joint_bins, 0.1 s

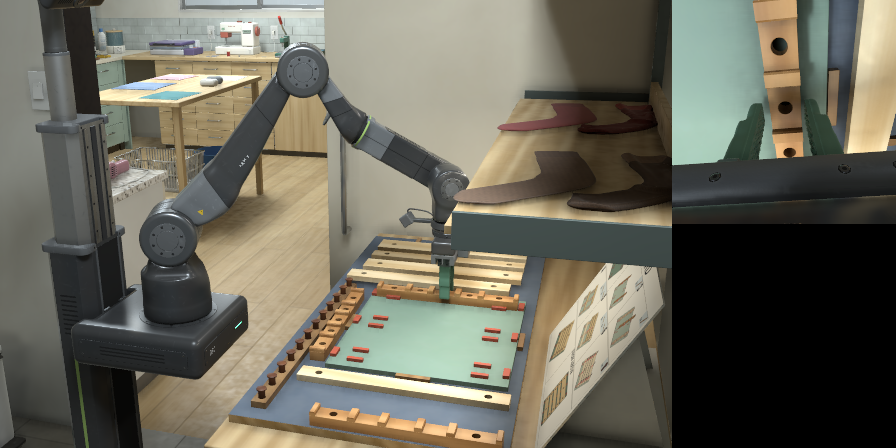R joints -20 47 73 0 59 -160, 618 132 52, 0 0 -100, 1 100 0, 36. Torso joints 444. Base. Camera 858 -1387 685, -29 91 -30, 96 30 -2

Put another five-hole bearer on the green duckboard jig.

128 124 130 128 129 133 102 128 128 128 128
